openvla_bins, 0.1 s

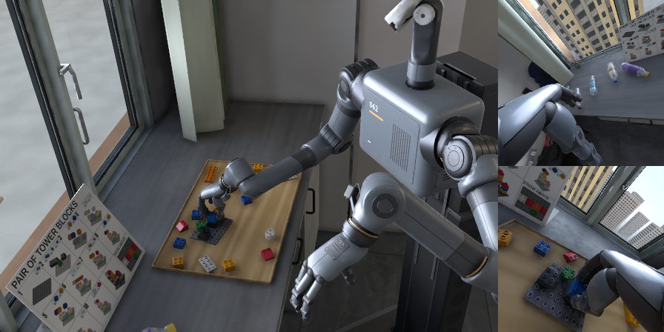R -121 162 1840, 4 83 56, -90 -21 39, 25, tips 16 25 123, 25 66 125, 6 67 125, -14 42 57. L 145 239 1065, 7 81 58, 91 -29 31, 96, tips 17 13 122, 29 -106 123, 6 -107 125, -18 -107 121. Base. Camera 1240, -7 -82 -58

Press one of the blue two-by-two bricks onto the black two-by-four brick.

127 128 129 128 128 128 29 128 128 128 128 128 128 128 128 128 128 128 128 128 128 128 128 128 128 255 128 128 128 128 128 128 128 128 128 128 128 128 128 128 128
